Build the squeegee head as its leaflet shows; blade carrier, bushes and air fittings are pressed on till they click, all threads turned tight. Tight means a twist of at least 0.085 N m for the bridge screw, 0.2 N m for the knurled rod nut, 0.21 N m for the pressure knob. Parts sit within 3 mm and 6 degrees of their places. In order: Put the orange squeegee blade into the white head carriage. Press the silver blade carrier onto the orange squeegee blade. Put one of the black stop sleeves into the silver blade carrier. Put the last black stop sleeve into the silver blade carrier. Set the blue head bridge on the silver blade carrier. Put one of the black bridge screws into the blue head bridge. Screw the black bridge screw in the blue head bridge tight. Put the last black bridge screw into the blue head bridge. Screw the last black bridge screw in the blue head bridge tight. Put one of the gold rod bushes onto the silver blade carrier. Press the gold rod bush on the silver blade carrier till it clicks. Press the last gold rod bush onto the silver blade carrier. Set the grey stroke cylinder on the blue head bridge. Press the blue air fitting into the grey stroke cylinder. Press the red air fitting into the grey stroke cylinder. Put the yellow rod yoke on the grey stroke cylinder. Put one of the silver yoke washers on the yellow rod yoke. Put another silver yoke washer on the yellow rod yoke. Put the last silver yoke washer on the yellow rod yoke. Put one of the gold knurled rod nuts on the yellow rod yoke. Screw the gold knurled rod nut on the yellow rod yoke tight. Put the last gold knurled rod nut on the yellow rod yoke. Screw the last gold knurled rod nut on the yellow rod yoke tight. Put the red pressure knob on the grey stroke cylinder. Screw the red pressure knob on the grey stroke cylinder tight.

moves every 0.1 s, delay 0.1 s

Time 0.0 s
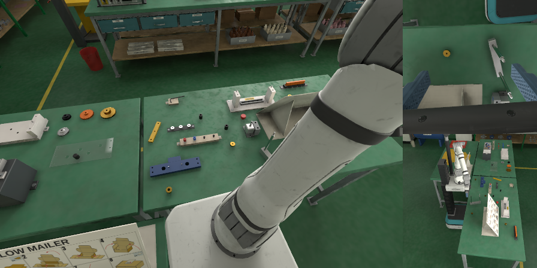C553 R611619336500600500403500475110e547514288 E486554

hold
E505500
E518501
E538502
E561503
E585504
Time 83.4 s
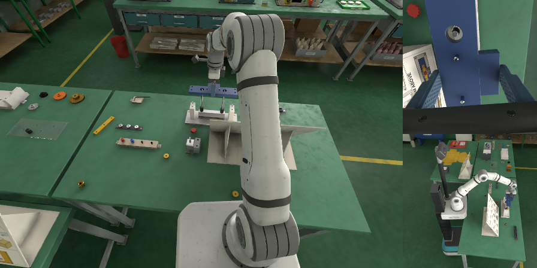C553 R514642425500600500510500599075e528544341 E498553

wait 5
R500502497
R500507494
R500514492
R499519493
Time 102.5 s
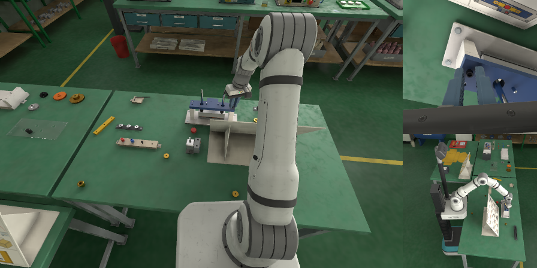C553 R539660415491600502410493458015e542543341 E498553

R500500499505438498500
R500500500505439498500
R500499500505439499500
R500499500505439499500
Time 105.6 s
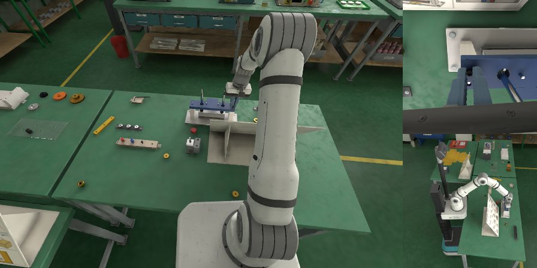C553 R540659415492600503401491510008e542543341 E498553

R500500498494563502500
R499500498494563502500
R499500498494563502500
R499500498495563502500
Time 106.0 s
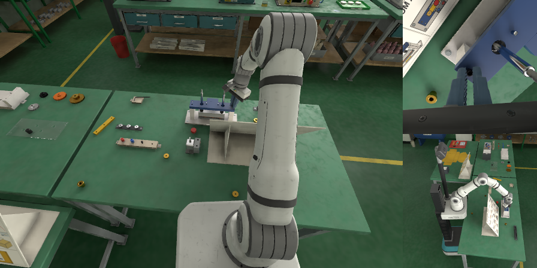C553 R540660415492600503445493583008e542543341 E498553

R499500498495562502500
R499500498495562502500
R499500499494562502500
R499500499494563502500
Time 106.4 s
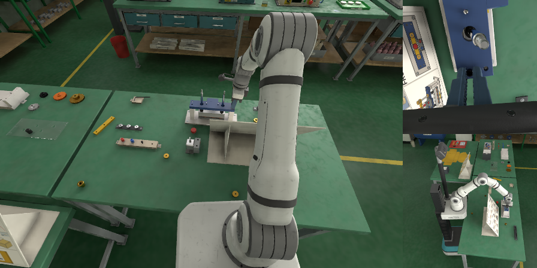C553 R540660415492600503528500596008e542542341 E498553

R499500499495563502500
R499500499495563502500
R499500500495563502500
R499500500496550502500
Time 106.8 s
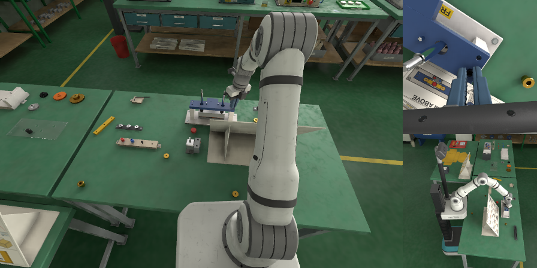C553 R540660415492600503591507540008e542542341 E498553

R499500500498526501500
R499500500499508500500
hold
hold
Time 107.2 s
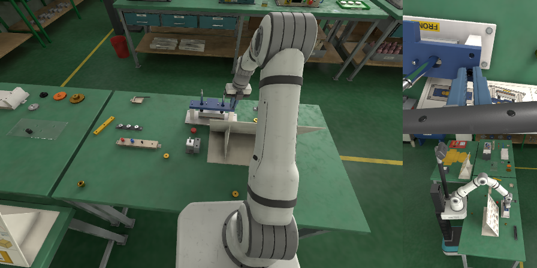C553 R539660415492600503599508507008e542542341 E498553

R499500500500494500510
R499500500501485500507
R500500500503466500500
R501500500504450499500
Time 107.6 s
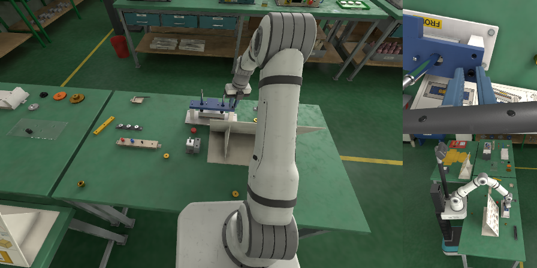C553 R539660415492600502598507520015e542543341 E498553

R501500500505441499500
R500500500505439499500
R500500500505438499500
R500499500505438498500
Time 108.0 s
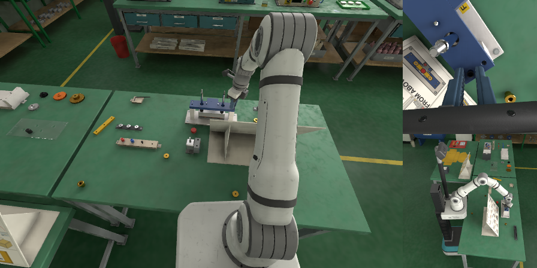C553 R540660415491600502553503585015e542543341 E498553

R500500500505439498500
R500500500505439499500
R501500500505439499500
R500499500505438499500
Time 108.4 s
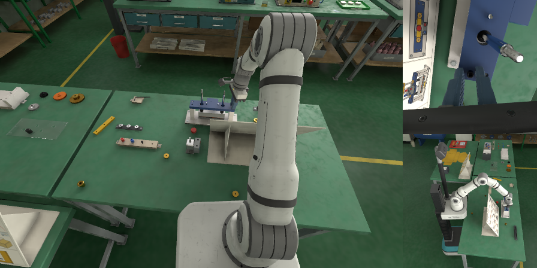C553 R540660415491600503471495596015e542543341 E498553

R500499500505438498500
R500500500505439498500
R500500500505439498500
R499500500505439498500
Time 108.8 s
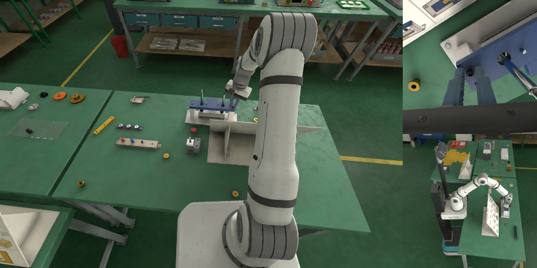C553 R540660415491600503409491541015e542543341 E498553

R499500500505438498500
R500500499505438499500
R500500499504439499500
R500499500505439498500
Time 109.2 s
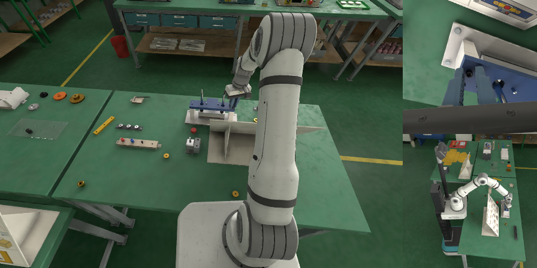C553 R539660415491600502410493457015e542543341 E498553

R500499500505439498500
R500500500505438498500
R500500500505438499500
R500500500505439499500
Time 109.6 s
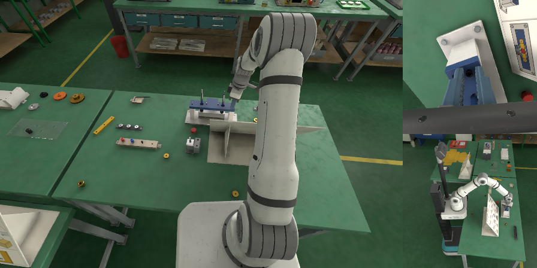C553 R539660415492600502473500404015e542543341 E498553

R500499499505439499500
R500500499505443498500
R500500499503462499500
hold
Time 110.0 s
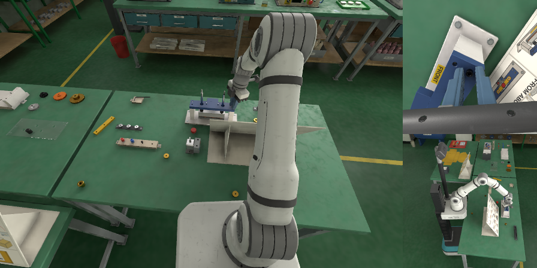C553 R539660415492600502550506414015e542543341 E498553

R500499500500497500500
hold
R500500500
R500500500500500500485
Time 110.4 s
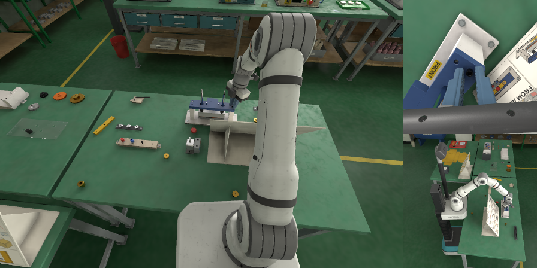C553 R539660415492600502556506417015e542543341 E498553

hold
hold
hold
R500500500499513500500
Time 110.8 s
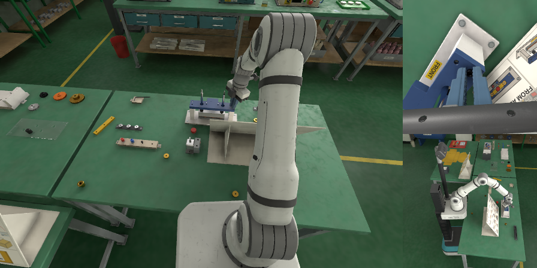C553 R539660415492600502556506417008e542543341 E498553

R500500500498536501500
R500500500496555501500
R500500500495562502500
R500500500495563502500
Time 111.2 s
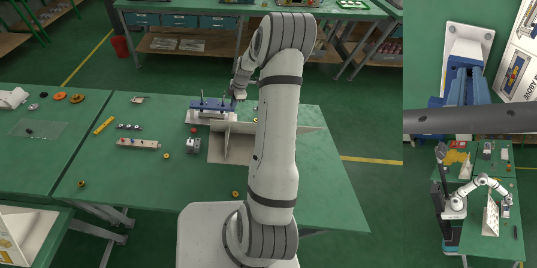C553 R539660415492600503506503400008e542543341 E498553

R500500499495563502500
R500500499494563502500
R500500499494562502500
R500500499494562502500
